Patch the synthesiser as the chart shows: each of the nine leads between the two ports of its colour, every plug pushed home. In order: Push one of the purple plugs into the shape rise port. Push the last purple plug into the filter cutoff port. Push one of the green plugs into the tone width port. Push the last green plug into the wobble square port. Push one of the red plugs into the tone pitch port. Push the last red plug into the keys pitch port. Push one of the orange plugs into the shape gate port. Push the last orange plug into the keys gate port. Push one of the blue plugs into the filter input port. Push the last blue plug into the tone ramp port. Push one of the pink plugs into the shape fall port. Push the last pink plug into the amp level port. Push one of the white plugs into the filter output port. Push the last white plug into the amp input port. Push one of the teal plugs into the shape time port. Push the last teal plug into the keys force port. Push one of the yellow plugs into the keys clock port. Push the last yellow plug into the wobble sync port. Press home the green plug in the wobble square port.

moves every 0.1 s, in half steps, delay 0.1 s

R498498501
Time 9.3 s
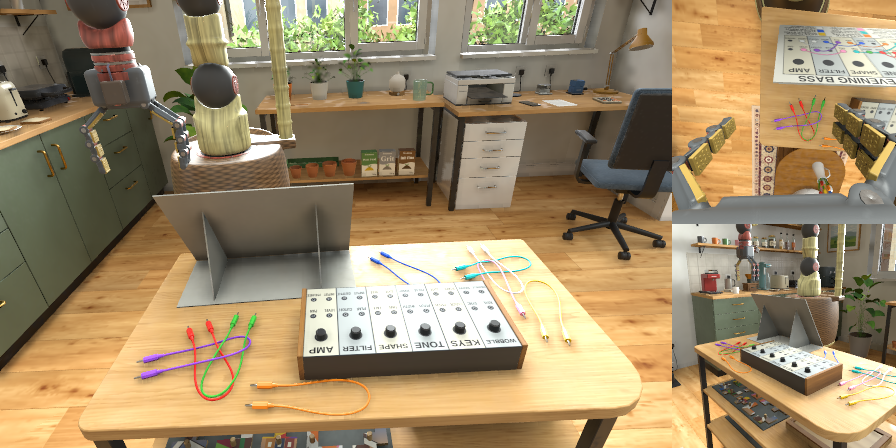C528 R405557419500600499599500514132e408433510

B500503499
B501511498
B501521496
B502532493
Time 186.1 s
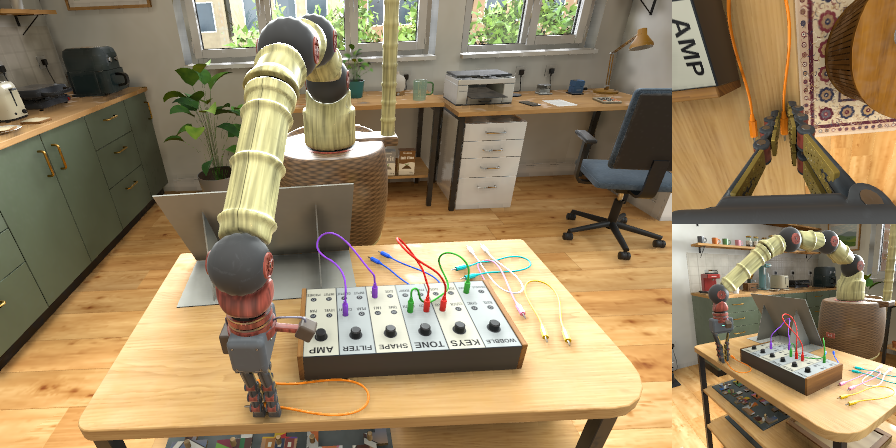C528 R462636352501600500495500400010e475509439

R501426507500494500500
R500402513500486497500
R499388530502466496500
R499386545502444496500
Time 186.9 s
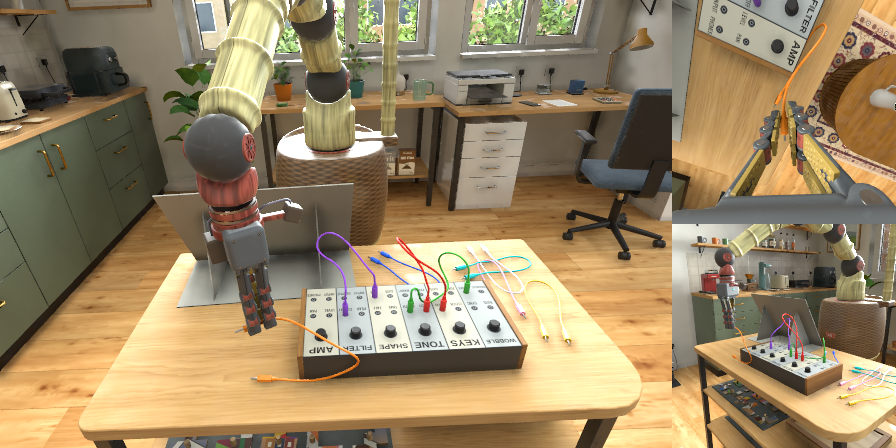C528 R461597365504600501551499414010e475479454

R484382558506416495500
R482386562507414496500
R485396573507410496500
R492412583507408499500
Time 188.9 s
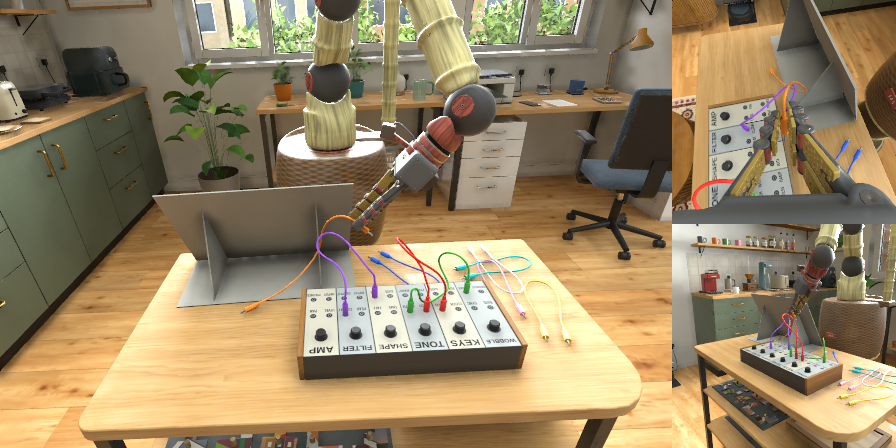C528 R509587414432572510513499599010e520460477

R557546459505496559500
R537560469504498549500
R516568481503500534500
R498566491501500520500
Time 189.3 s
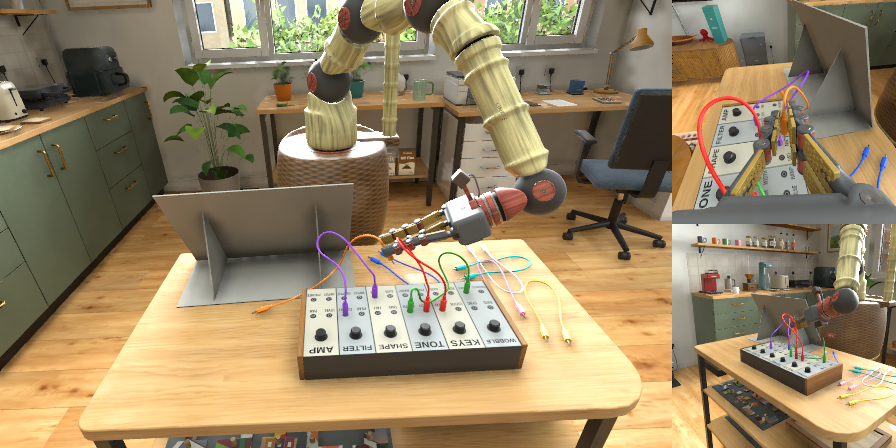C528 R522599406409540510511499599010e543491462

R489558499499498508500
R486548502
R488534502
R493516501
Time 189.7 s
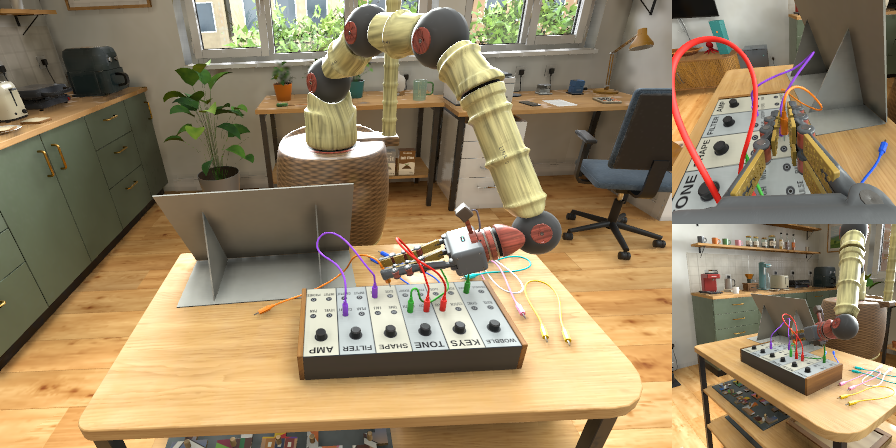C528 R520611405406534510510500599010e547508457

Re491538511
Re492534512
Re492536512
Re492536512
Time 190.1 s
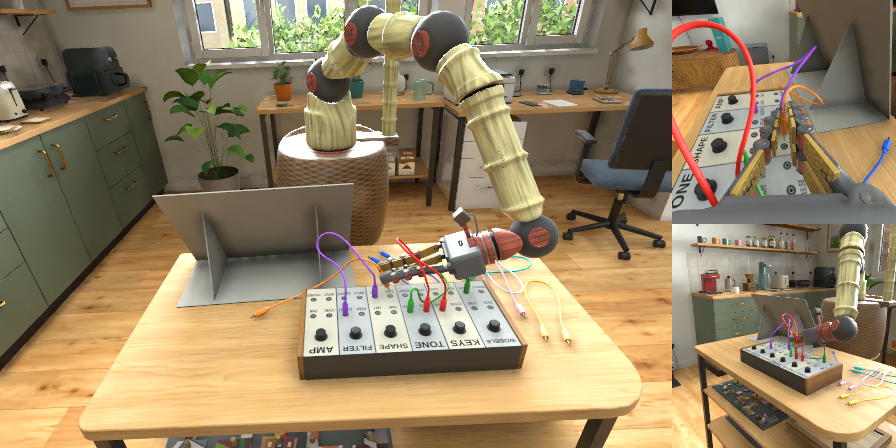C528 R520613405407534510510500599010e547509457

Re492536512
R496496501
Re489536512
Re491534511
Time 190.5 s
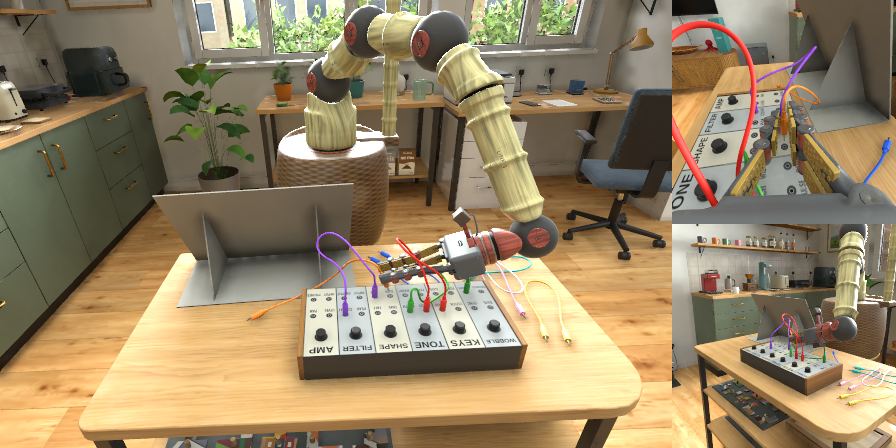C528 R520612405407534510510500599010e547509457

Re492536512
Re492536512
hold
hold
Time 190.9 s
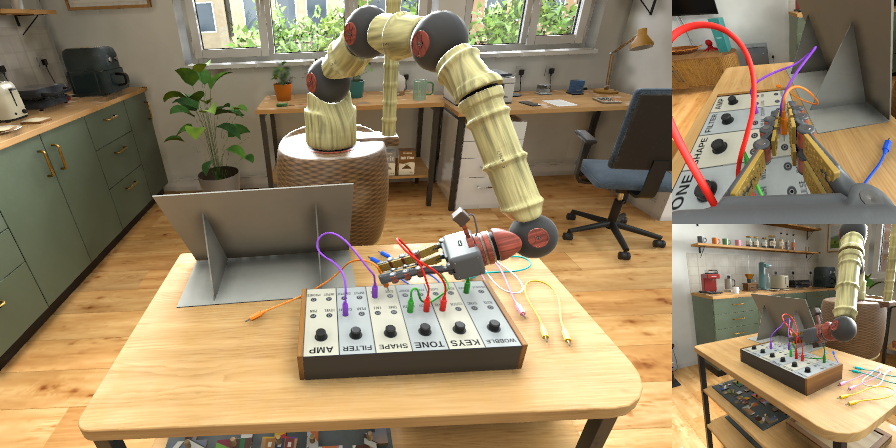C528 R520612405407534510510500599010e547509457

hold
hold
hold
hold
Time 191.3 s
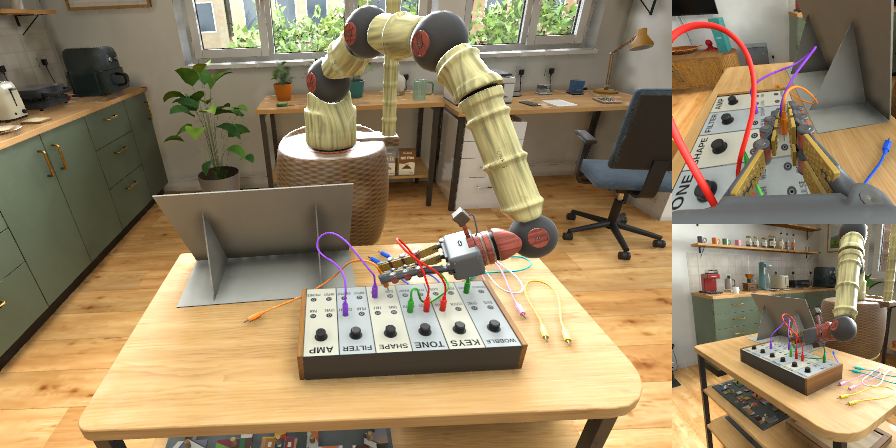C528 R520612405407534510510500599010e547509457

hold
hold
hold
hold
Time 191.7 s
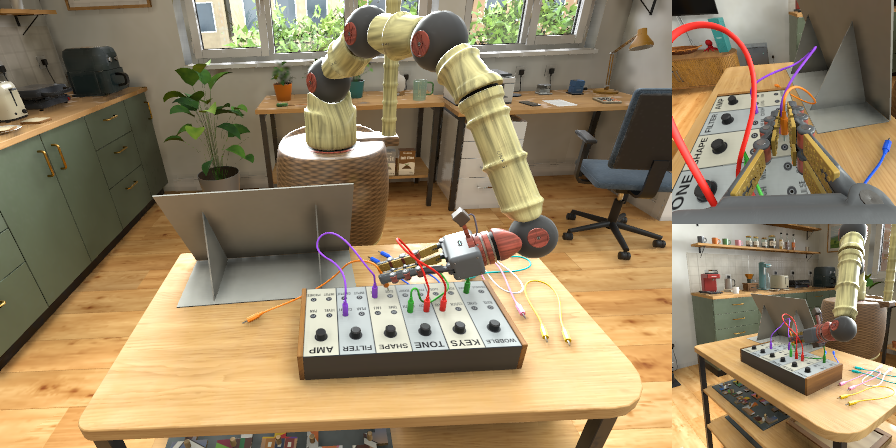C528 R520612405407534510510500599010e547509457

hold
hold
hold
hold
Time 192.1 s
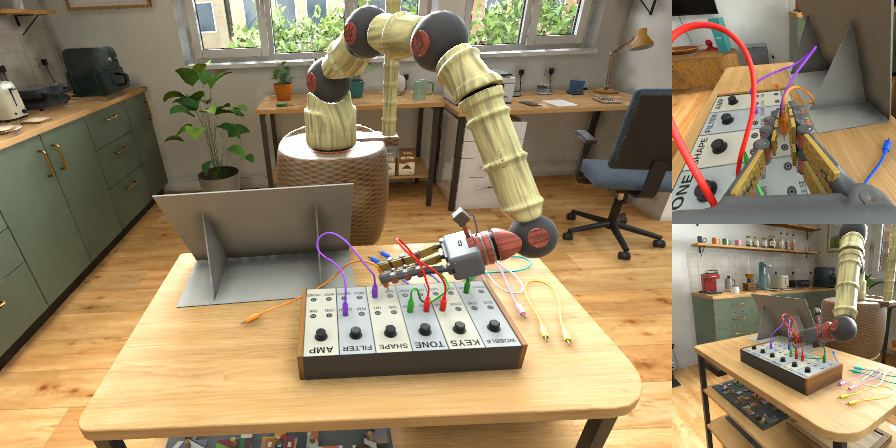C528 R520612405407534510510500599010e547509457

hold
hold
hold
hold
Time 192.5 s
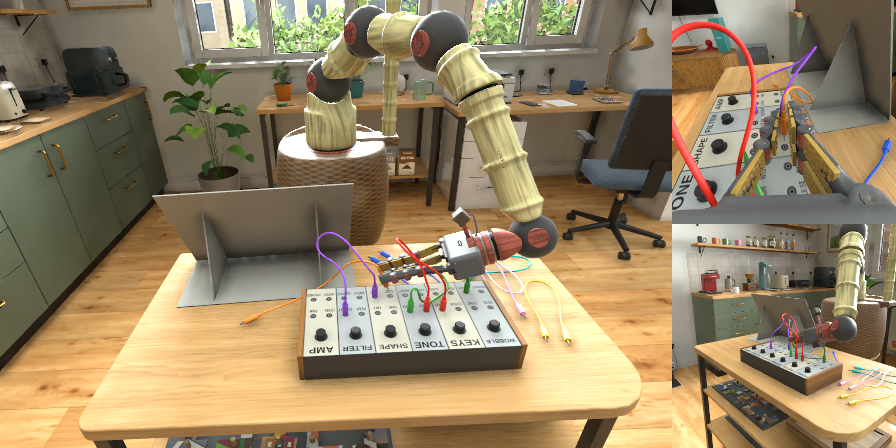C528 R520612405407534510510500599010e547509457

hold
hold
hold
hold
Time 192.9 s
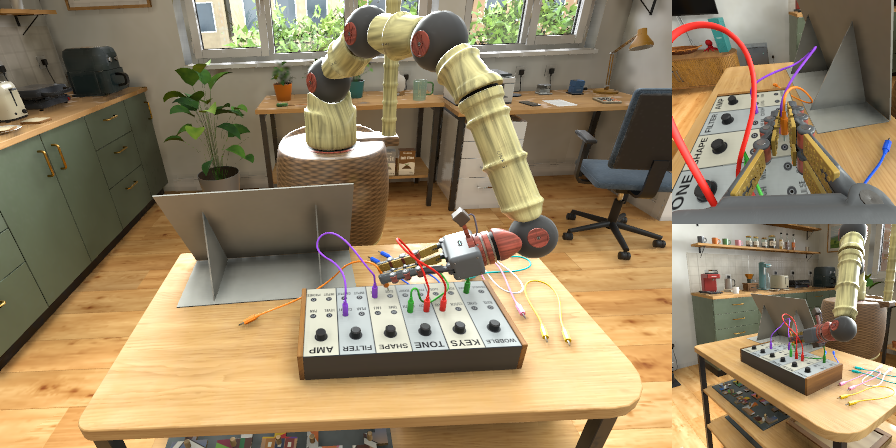C528 R520612405407534510510500599010e547509457

hold
hold
hold
R498504501
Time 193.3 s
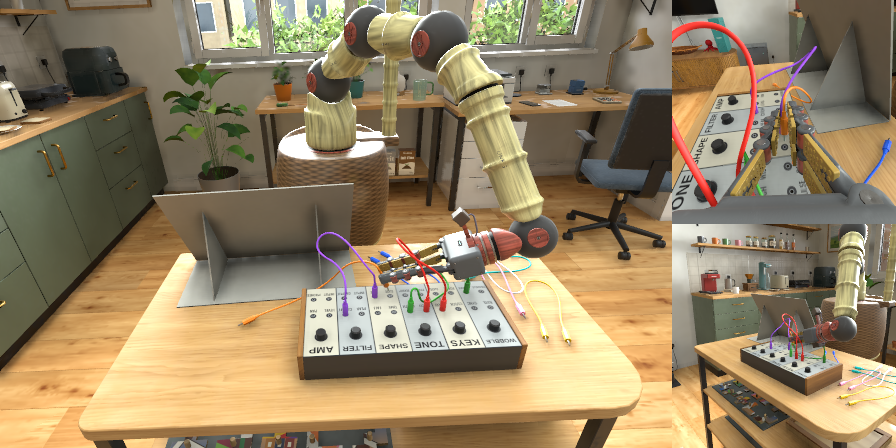C528 R520612405407534510510500599010e547509457

R498512501
R498514501
R498510501
R497504503
